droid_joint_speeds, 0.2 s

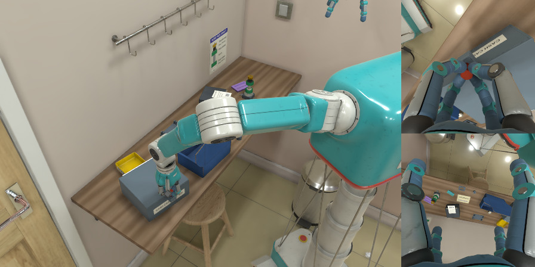R joints 125 31 -54 81 127 -115 3, 289 -11 595, 0 0 -100, 0 100 0, 126, tips 0 -73 123, 72 0 123, 0 72 123, -72 0 123. L joints 73 110 -124 95 -64 40 95, 234 652 109, 3 -4 -100, -41 91 -5, 10, tips 0 9 123, 12 0 122, 0 -14 123, -11 0 123. Torso joints 586. Base. Camera -461 878 1011, 67 -33 -66, -44 -90 0

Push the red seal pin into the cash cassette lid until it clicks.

[0.00, -0.01, 0.00, -0.01, 0.00, 0.00, -0.01, 0.00, 0.000, 0.000, 0.000, 0.000, 0.000, 0.000, 0.000, 0.000, 0.000, 0.000, 0.000, 0.000, -0.04, -0.07, -0.02, -0.05, 0.07, -0.07, -0.04, 1.00, 0.000, -0.005, -0.010, -0.005, 0.000, -0.006, 0.000, 0.010, -0.010, 0.010, 0.000, -0.010, 0.000, 0.000, 0.000, 0.00]
